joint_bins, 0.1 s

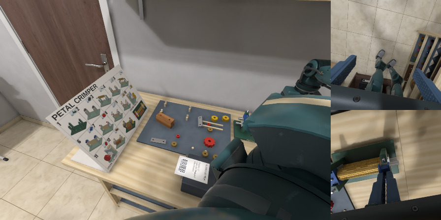R joints 99 117 -105 63 -91 82 7, 93 -763 152, 0 0 -100, -86 -51 0, 4. L joints 102 76 -87 121 -80 101 -105, 360 329 298, 0 0 -100, 49 -87 0, 110. Torso joints 500. Base. Head -42 41. Camera 92 -56 587, 56 -51 -66, -67 -74 0

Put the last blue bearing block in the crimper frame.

129 127 124 127 129 125 128 1 128 128 128 128 128 128 128 255 128 128 128 128 128 128
